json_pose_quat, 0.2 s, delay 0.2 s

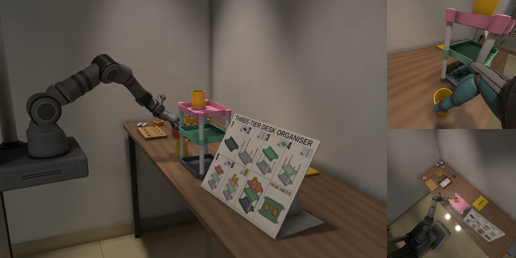R 635 148 128, 55 16 -82, 28 -96 0, 76, tips 13 -5 105, 18 84 106, 3 84 105. Base. Camera -29 -1384 580, 42 87 -26, 90 -43 -2
{"arm": {"position": [0.635, 0.148, 0.128], "rotation": [0.044, -0.945, -0.135, -0.296], "gripper": 0.076, "thumb": [0.013, -0.005, 0.105], "index": [0.018, 0.084, 0.106], "middle": [0.003, 0.084, 0.105]}, "base": [0.000, 0.000, 0.000]}

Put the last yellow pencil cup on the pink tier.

{"arm": {"position": [0.633, 0.146, 0.111], "rotation": [0.043, -0.946, -0.132, -0.294], "thumb": [0.013, -0.004, 0.105], "index": [0.018, 0.083, 0.106]}}
